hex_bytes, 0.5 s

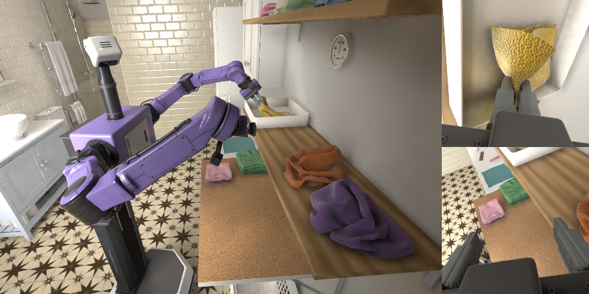R 34 271 609, 22 50 84, 97 0 -25, 94. L 192 349 1093, 63 78 4, 78 -63 5, 10. Base. Camera 1647, -2 47 88, 100 3 0

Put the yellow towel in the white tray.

8008008008008008000008016FB7E0A0A802804EB2800800800
